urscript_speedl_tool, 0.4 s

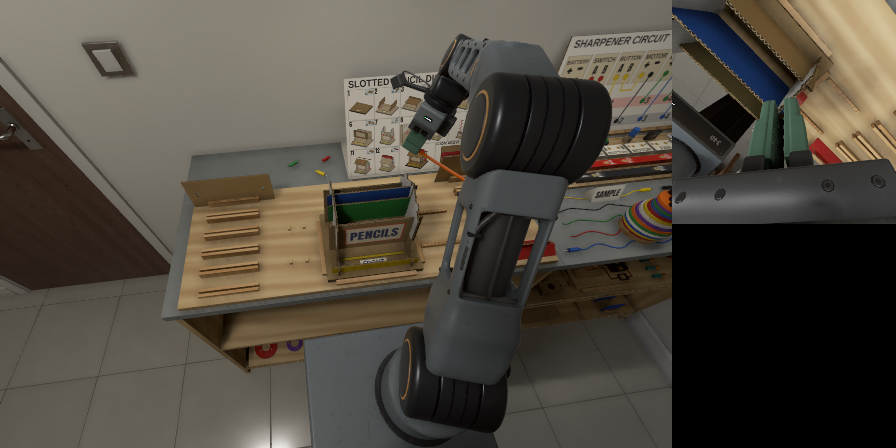R 173 464 543, -32 94 -8, 47 23 86, 6. Base. Head -8 55. Camera 753, 0 82 57, 100 0 0

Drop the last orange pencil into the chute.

speedl(in_tool([0.133, -0.202, 0.078, -0.08, -0.08, -0.83]), a=5)
rq_move(255)
set_base([0.000, 0.000, 0.000])
set_head([0.00, 0.00])
